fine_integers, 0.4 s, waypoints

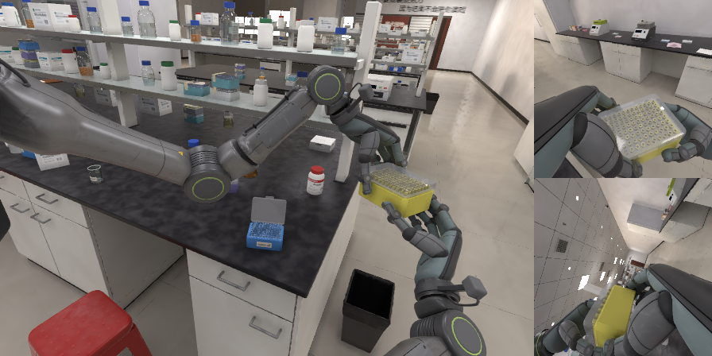R 828 78 362, -15 91 38, 99 15 1, 80, tips 18 9 148, 25 106 149, 5 107 149, -15 100 145, -33 102 130. L 818 141 375, 0 -47 -88, -99 -12 6, 84, tips 18 -8 150, 24 -111 152, 5 -108 149, -15 -109 145, -33 -113 127. Camera 388 -292 669, 31 83 -47, 95 -32 4
82781,7767,36181,-8232,-9748,-12433,8024,1821,852,14836,2452,10634,14908,480,10679,14904,-1468,10005,14481,-3306,10179,12972,81755,14070,37500,20622,-18086,4537,8354,1771,-848,14952,2449,-11130,15151,485,-10834,14904,-1501,-10898,14482,-3283,-11330,12723

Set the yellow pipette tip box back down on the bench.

82693,7652,36178,-8168,-9734,-12413,8233,1841,758,14827,2454,10736,14900,453,10783,14880,-1468,10155,14481,-3305,10329,12972,81782,14077,37500,20618,-18080,4525,6660,1971,-3709,14757,2445,-9683,15252,487,-9425,14806,-1500,-10444,14487,-3291,-11064,12806
